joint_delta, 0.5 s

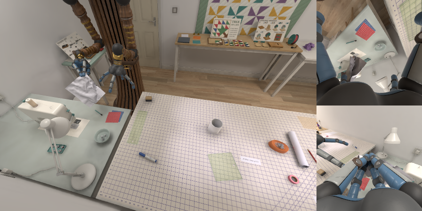R joints 9 -20 -21 125 44 -37 86, 595 28 1234, 79 60 -14, 35 -62 -70, 0, tips 0 -9 183, 12 -1 184, -2 8 183, -14 1 182. L joints 8 -3 1 129 13 -107 -87, 549 261 1128, 34 -15 -93, -7 98 -19, 195, tips 0 137 159, 138 0 162, 0 -138 162, -138 0 162. Torso joints 652. Base. Camera 1259 801 1811, -63 -17 -76, -22 97 -4

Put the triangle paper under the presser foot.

R500499500500501500499500t500515492i477502489m502479489r519499489 L500500500501500500500500t500501500i500500500m500500500r500500500 B512471499
